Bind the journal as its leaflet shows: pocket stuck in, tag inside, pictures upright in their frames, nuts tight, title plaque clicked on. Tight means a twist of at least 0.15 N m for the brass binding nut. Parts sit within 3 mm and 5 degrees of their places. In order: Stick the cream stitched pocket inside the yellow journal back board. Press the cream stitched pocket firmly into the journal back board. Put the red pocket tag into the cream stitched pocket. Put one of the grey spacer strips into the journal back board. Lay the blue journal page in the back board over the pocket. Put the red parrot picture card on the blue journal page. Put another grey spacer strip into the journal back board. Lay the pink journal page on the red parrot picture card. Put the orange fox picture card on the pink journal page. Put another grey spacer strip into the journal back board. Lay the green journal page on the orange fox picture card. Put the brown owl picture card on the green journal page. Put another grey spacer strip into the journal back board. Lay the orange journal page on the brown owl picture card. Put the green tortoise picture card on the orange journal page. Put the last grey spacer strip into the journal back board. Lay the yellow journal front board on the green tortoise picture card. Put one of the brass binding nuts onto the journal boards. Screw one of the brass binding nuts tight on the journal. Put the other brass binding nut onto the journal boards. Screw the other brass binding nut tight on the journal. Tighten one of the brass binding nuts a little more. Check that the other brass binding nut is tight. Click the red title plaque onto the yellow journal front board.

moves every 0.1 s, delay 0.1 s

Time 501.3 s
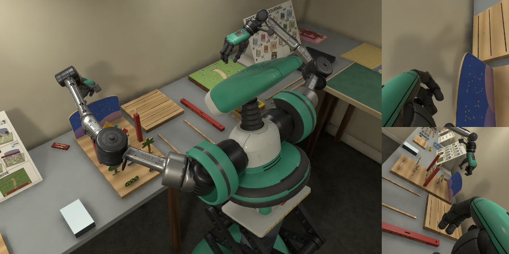C543 R540682554477597489413474458035t515522624i524572625m506572625r490540566l479539560e629683530 L388700504478597506474501403022t517479607i517427607m507457575r491460566l479461559e435673413

B509558500
B509551499
B507543499
B506534500
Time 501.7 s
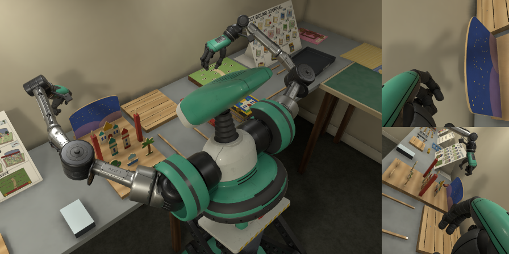C543 R519682541477597489413475458035t515522624i524572625m506572625r490540566l479539560e608683517 L367701491479597507474501403022t517479607i517427607m507457575r491460566l479461559e414673400

B504525500
B503515500
hold
hold
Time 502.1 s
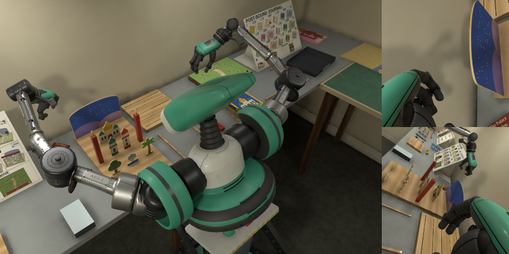C543 R509682535477597489413475458035t515522624i524572625m506572625r490540566l479539560e598683511 L357701486479597507474501403022t517479607i517427607m507457575r491460566l479461559e405673395

hold
hold
hold
hold
